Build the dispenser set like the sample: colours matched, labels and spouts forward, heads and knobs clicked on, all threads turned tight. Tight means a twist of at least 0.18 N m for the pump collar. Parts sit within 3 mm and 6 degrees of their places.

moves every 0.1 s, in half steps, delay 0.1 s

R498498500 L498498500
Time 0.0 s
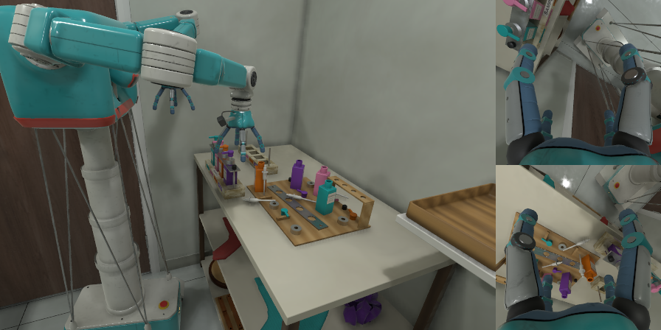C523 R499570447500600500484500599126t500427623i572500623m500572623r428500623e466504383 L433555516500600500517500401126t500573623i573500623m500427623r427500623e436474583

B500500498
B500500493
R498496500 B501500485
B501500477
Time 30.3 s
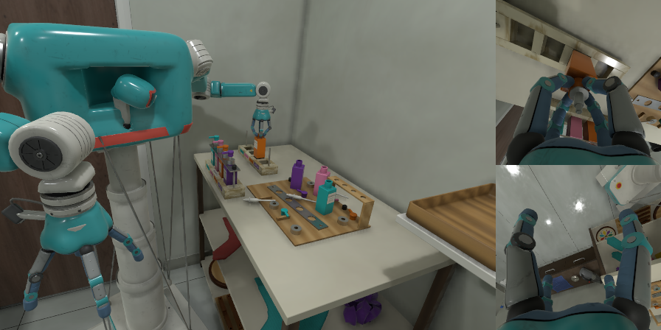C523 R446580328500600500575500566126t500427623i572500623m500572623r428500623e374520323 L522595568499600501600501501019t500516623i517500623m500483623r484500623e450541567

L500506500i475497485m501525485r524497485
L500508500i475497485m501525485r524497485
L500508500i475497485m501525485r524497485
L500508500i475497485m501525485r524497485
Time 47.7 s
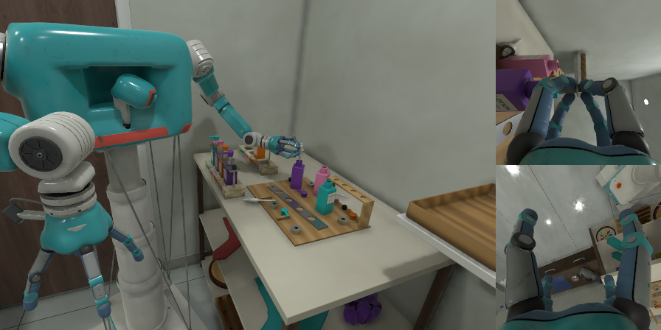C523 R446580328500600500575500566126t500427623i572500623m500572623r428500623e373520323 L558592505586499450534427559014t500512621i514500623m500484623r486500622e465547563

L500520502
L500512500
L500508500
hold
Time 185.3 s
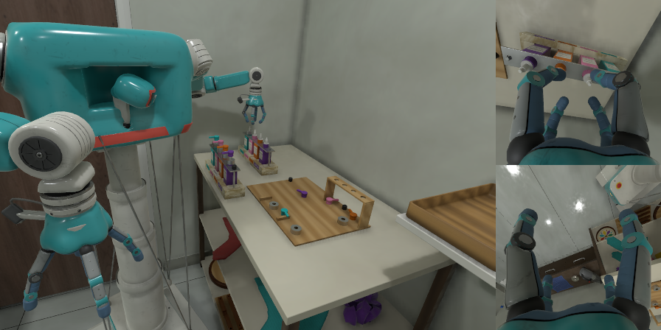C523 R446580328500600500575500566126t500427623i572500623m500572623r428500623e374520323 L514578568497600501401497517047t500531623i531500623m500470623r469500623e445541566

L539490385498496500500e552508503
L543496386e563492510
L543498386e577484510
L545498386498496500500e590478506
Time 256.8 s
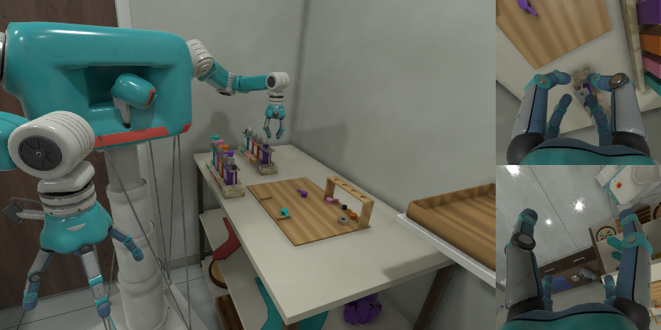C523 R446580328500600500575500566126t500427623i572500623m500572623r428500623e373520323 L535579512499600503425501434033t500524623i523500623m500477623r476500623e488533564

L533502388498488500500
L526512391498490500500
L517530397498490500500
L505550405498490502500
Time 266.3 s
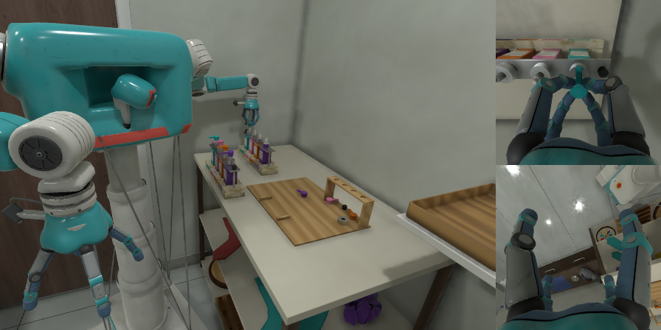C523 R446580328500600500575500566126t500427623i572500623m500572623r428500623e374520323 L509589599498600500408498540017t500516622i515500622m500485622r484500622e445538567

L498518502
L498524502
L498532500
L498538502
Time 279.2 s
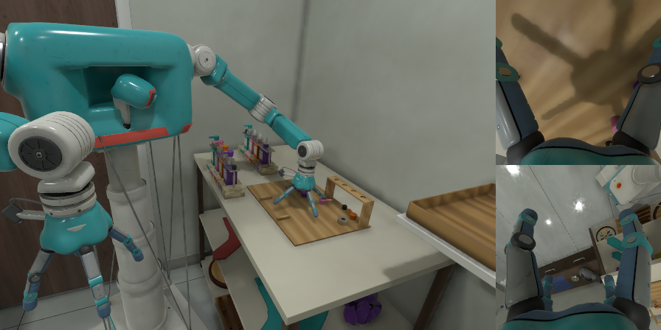C523 R446580328500600500575500566126t500427623i572500623m500572623r428500623e374520323 L554630466494600501467497594126t500604600i604500600m500396600r396500600e520553522

L468498496
L468498496
L472498497r498500497
L478496496
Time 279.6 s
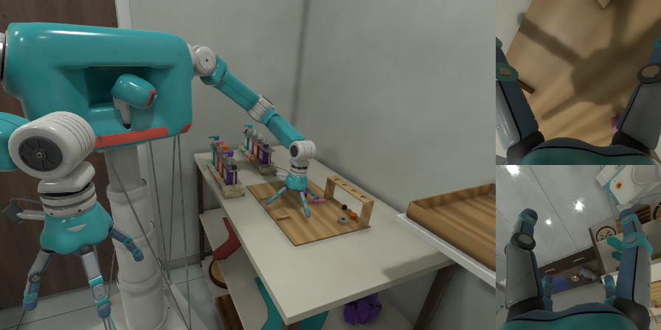C523 R446580328500600500575500566126t500427623i572500623m500572623r428500623e374520323 L548630465494600501467497594126t500604600i604500600m500396600r395500599e518554524

L484486497
L492472501r497500496
L500458502r498500498
L500446500
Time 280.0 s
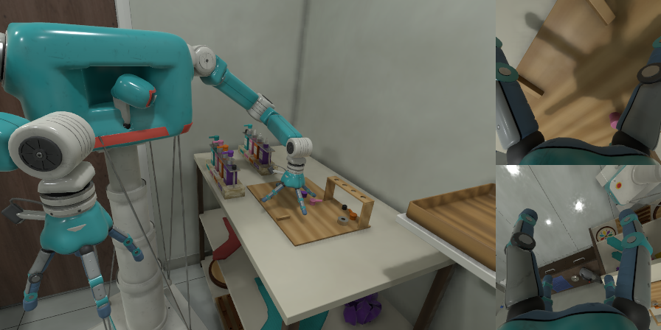C523 R446580328500600500575500566126t500427623i572500623m500572623r428500623e374520323 L546625464494600501467497594126t500604600i604500600m500396600r396500600e519551526

L498446500r499500499
L500458500
L500474500
L500486500
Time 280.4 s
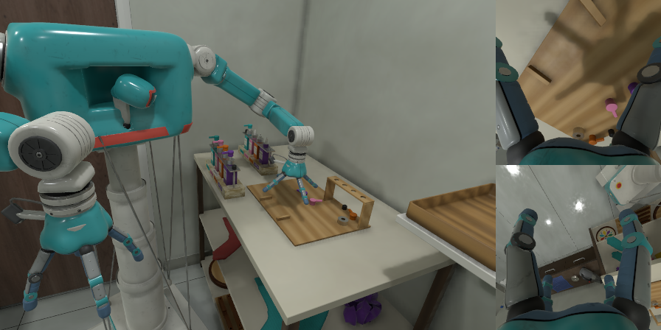C523 R446580328500600500575500566126t500427623i572500623m500572623r428500623e374520323 L546616464494600501467497594126t500604600i604500600m500396600r396500601e520548528

hold
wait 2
Lt500499501i500500501m500500501r501500500
Lt500493508i493500507m500507507r507500507
Lt500481517i482500516m500518516r518500516
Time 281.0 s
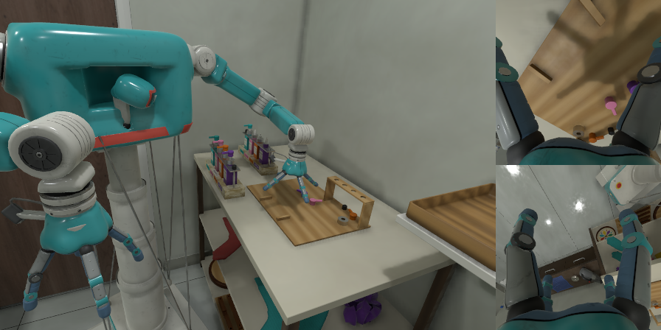C523 R446580328500600500575500566126t500427623i572500623m500572623r428500623e374520323 L546616464494600501467497594126t500603601i603500602m500397602r397500602e520547528

Lt500474520i474500519m500525519r526500519
Lt500475516i475500516m500525516r523500514
Lr515500507
hold
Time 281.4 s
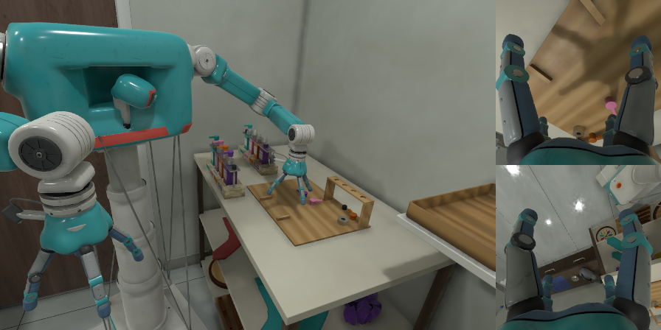C523 R446580328500600500575500566126t500427623i572500623m500572623r428500623e374520323 L546616464494600501467497594126t500577622i578500621m500421621r425500623e520547528

Lr501500499
hold
Lt500507497i496500501m500504501r502500500
Lt500499499i483500505m500517505r517500505
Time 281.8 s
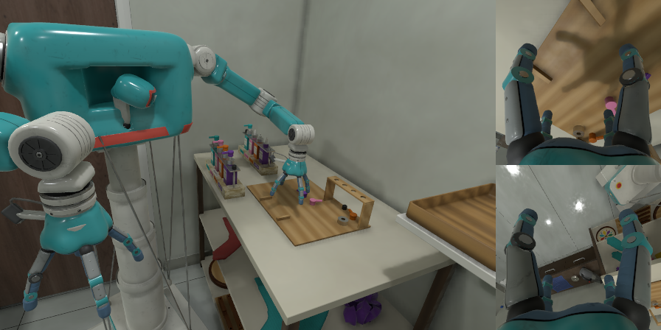C523 R446580328500600500575500566126t500427623i572500623m500572623r428500623e374520323 L546616464494600501467497594126t500573623i573500623m500427623r428500623e520547528

Lt500494502i483500505m500517505r517500505
Lt500475508i483500504m500517504r518500504
Lt500474506i482500502m500518502r518500502
Lt500479504i483500501m500517501r515500501
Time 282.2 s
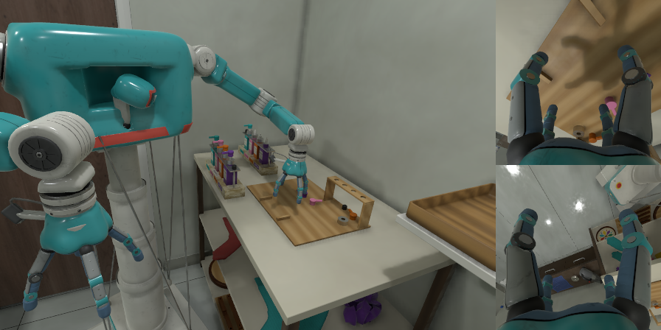C523 R446580328500600500575500566126t500427623i572500623m500572623r428500623e374520323 L546616464494600501467497594104t500562627i556500628m500444628r445500628e520547528

Lt500489501i486500500m500514500r512500500
Lt500491499i489500499m500511499r509500499
Lt500491499i492500499m500508499r507500499
Lt500490497i493500498m500507498r506500498
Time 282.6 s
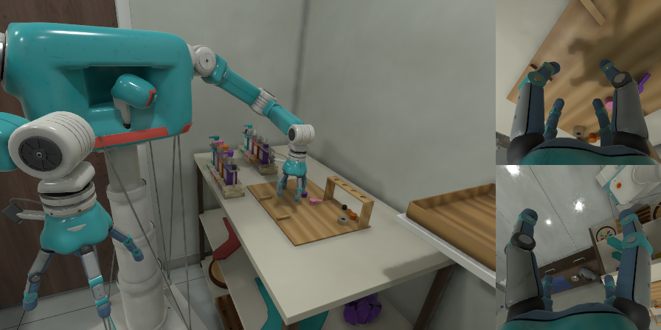C523 R446580328500600500575500566126t500427623i572500623m500572623r428500623e374520323 L546616464494600501467497594069t500544629i539500628m500461628r460500628e520547528

Lt500490496i494500498m500506498r506500498
Lt500490496i495500498m500505498r505500498
Lt500492497i495500498m500505498r505500498
L500494502i495500497m500505497r505500497
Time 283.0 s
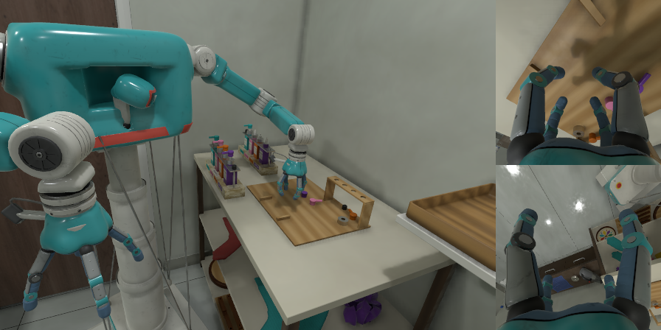C523 R446580328500600500575500566126t500427623i572500623m500572623r428500623e374520323 L546616464494600501467497594050t500531625i533500626m500467626r466500626e520547528

L502486502500498500500t500498499i496500498r505500498
L515482507500488500500r503500498
L538480515500476498500
L561488523503462496500
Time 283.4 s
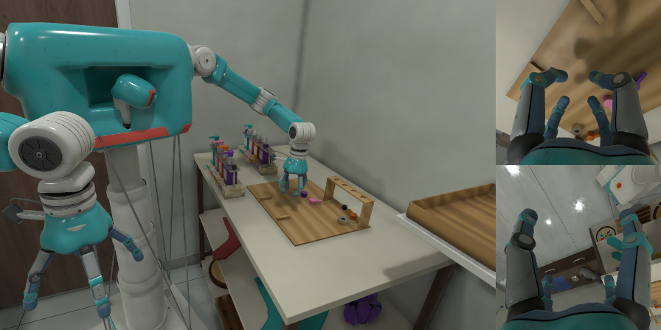C523 R446580328500600500575500566126t500427623i572500623m500572623r428500623e374520323 L549613465494600500461497592042t500528623i528500623m500472623r471500623e521546529

L580500529503450494500
L580514529503448494500
L569524525503454494500
L546528516503468496500
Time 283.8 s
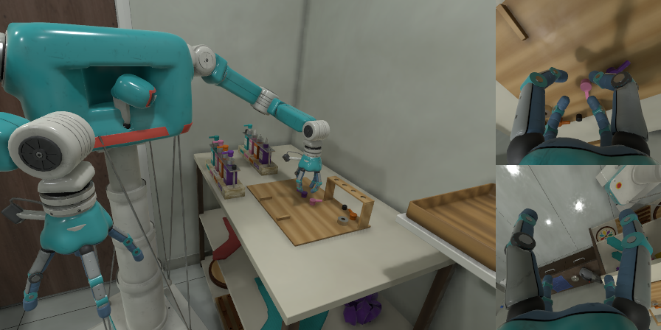C523 R446580328500600500575500566126t500427623i572500623m500572623r428500623e374520323 L565615471498600501431497572042t500528623i528500623m500472623r472500623e523547525

L521524508502486498500
L506514503500496498500
hold
L500498502
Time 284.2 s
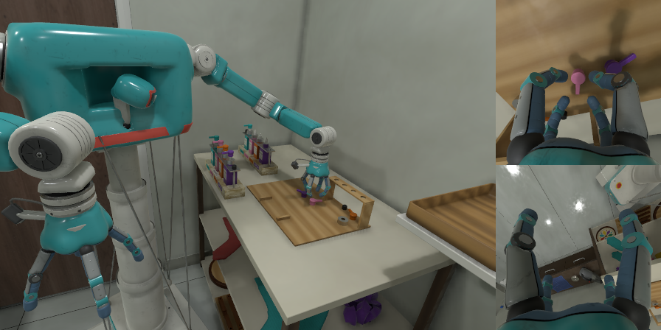C523 R446580328500600500575500566126t500427623i572500623m500572623r428500623e374520323 L570620472499600502424498564042t500528623i528500623m500472623r472500623e522549523

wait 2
Lt500497499i495500499m500503499r504500499
Lt500488495i483500493m500516494r516500494
Lt500496499i494500498m500505499r506500499
Lt500488495i483500492m500517493r517500493
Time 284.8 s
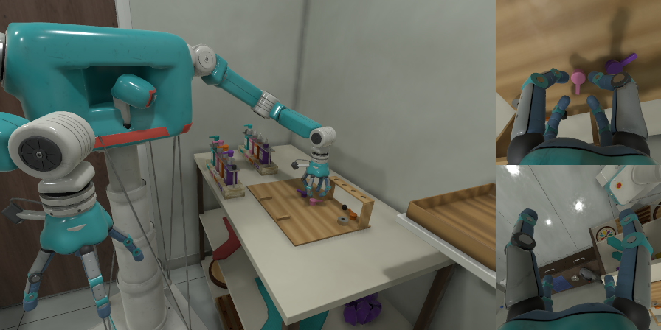C523 R446580328500600500575500566126t500427623i572500623m500572623r428500623e374520323 L570619472499600502424498565029t500522621i520500621m500479621r479500621e522549523

Lt500505502i508500503m500493503r493500503
Lt500505502
L500504502
L500514502500498500500t500504502
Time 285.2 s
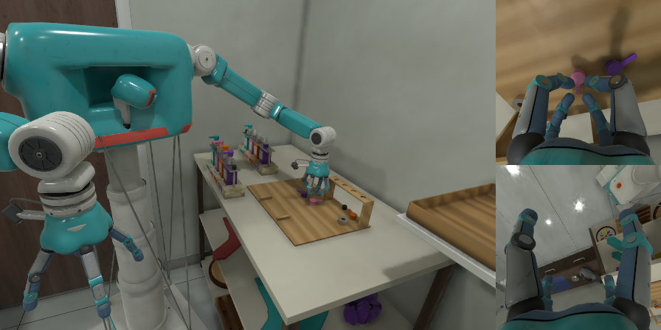C523 R446580328500600500575500566126t500427623i572500623m500572623r428500623e374520323 L570620472499600502424498565032t500523622i522500622m500478622r478500622e522549523

L500524502502496500500i502500501
L500534502502496500500
L500534502500496500500
L500522502
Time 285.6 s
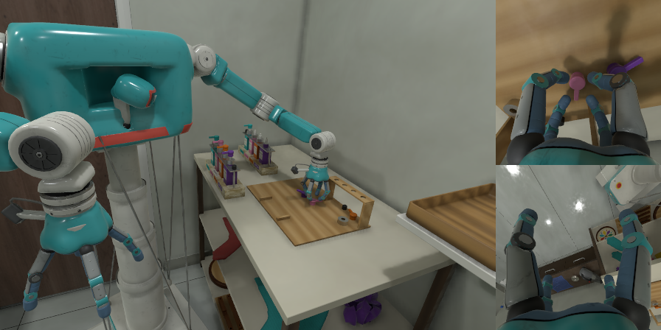C523 R446580328500600500575500566126t500427623i572500623m500572623r428500623e374520323 L570626473498600503422497563038t500526623i526500623m500474623r474500623e522552520

L500510502
hold
hold
hold
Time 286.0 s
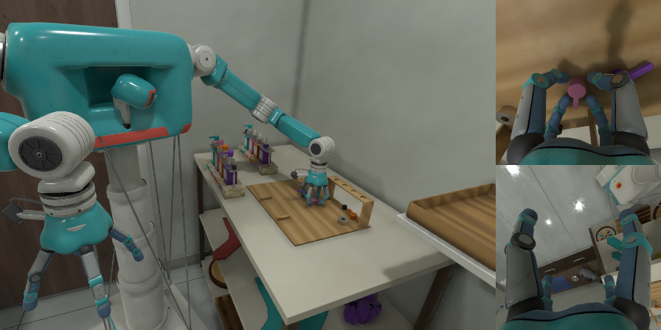C523 R446580328500600500575500566126t500427623i572500623m500572623r428500623e374520323 L570629473499600503422497562038t500526623i526500623m500474623r474500623e521553519

Lt500495500i495500500m500504500r504500500
hold
Lt500494500m500504500r505500500
Lt500494500i495500500m500504500r505500500
Lt500495500i495500500m500504500r505500500
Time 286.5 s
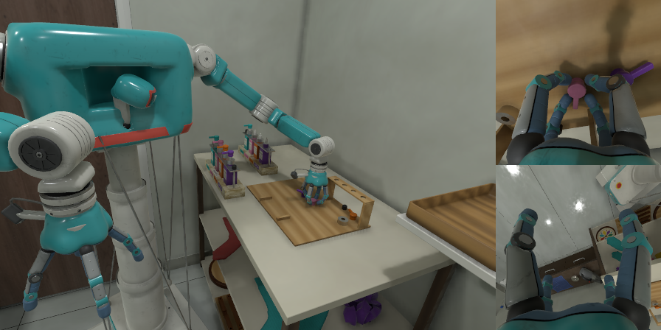C523 R446580328500600500575500566126t500427623i572500623m500572623r428500623e374520323 L570629473499600503422497562028t500520623i521500623m500478623r479500623e521553519

Lt500495500i495500500m500504500r505500500
Lt500495500i495500500m500504500r505500500
Lt500499500i499500500m500502500r505500500
Lt500496497i494500497m500506497r506500497
Lt500490494i485500492m500514493r514500492
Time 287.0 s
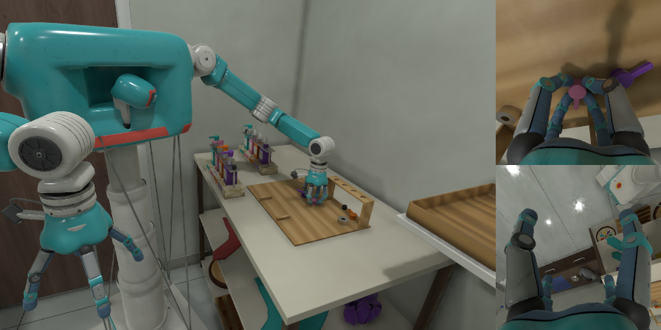C523 R446580328500600500575500566126t500427623i572500623m500572623r428500623e374520323 L570628473499600503422497562022t500516624i518500624m500481623r483500624e521553519

Lt500484491i477500487m500522488r521500487
Li477500487m500522488r521500488
L498490502
L498480502500498500500
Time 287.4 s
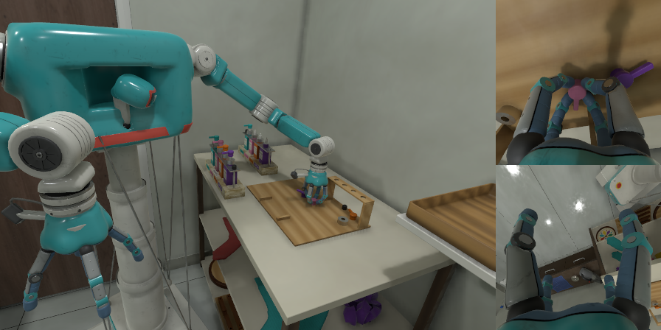C523 R446580328500600500575500566126t500427623i572500623m500572623r428500623e374520323 L570628473499600503422497562019t500514622i516500623m500482622r484500622e521552520

L494458513500484500500
L487432528500464500500
L478412543498446500500
L472404554498432502500
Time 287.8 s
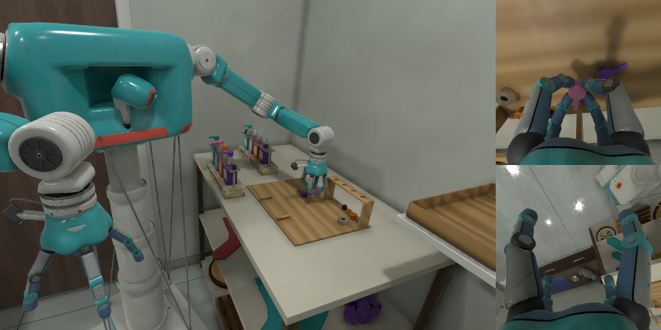C523 R446580328500600500575500566126t500427623i572500623m500572623r428500623e374520323 L567615478499600502409498541019t500514622i516500623m500482622r484500622e520547529

L469402559498424502500
L470402562500420502500
L470402562500418502500
L468404561500418500500
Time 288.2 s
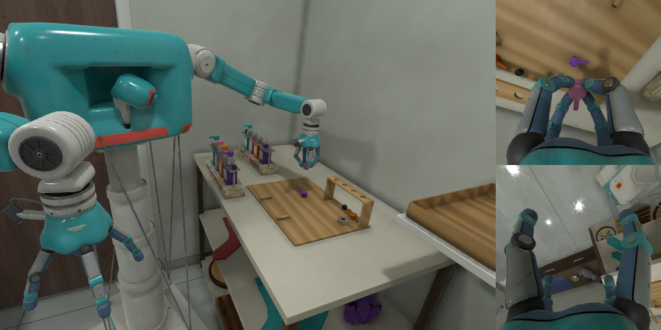C523 R446580328500600500575500566126t500427623i572500623m500572623r428500623e374520323 L561593491499600501402499482019t500514622i516500623m500482622r484500622e514537545

L465416569500420500500
L461432580500418500500
L457456592500416500500
L451480601500416502500e415496556
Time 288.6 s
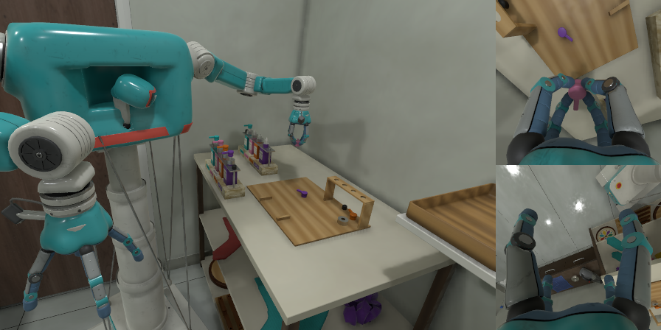C523 R446580328500600500575500566126t500427623i572500623m500572623r428500623e374520323 L552579508500600501431500428019t500514622i516500623m500482622r484500622e501533557

L450494605500418502500e409492553
L450498605502420500500e405500544
L448498608502418500500e401510533
L447498610502418500500e400512524
